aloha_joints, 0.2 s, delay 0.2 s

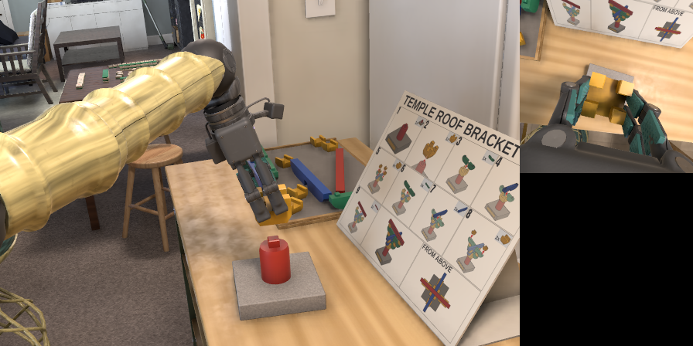R joints 108 73 78 129 80 83 66, 622 -342 170, 32 -5 -95, -16 -99 0, 57. Torso joints 640. Camera 400 -1163 560, 23 90 -38, 96 -28 -7
[1.883, 1.270, 1.365, 2.258, 1.402, 1.449, 1.160, 0.51, 0.640]

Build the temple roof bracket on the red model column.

[1.868, 1.293, 1.345, 2.265, 1.374, 1.430, 1.149, 0.44, 0.640]
